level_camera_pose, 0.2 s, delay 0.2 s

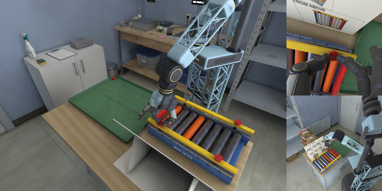R 82 578 567, -6 100 2, -88 -6 48, 15, tips 0 -23 175, 30 98 175, 0 15 176, -30 101 173. Base. Camera 715, 0 60 80, 100 0 0
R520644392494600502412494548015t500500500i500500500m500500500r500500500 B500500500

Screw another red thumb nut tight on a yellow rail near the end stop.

R520645392495600504434494575000t500504499i500507496m500499500r500505497
